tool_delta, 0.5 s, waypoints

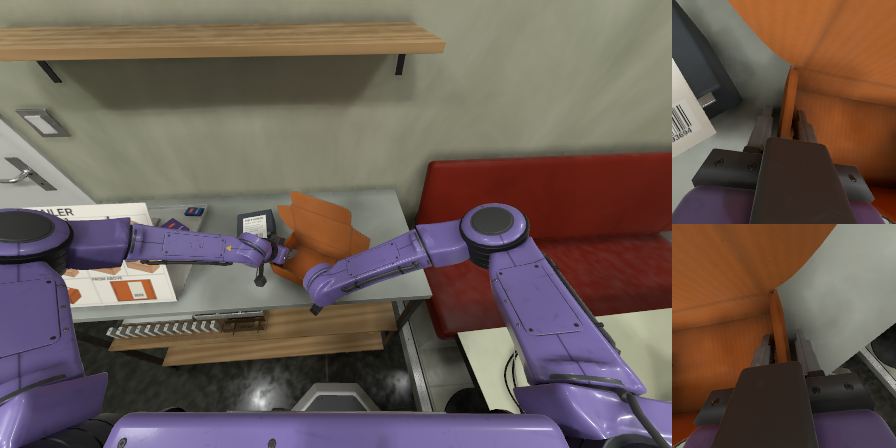R 27 636 333, 25 81 53, 90 0 -43, 32. L -163 636 424, 25 81 53, 90 1 -43, 32. Base. Camera 659, 0 76 65, 100 0 0

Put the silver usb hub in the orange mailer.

R517503454501487502500 L520500453500488501501 B501500500
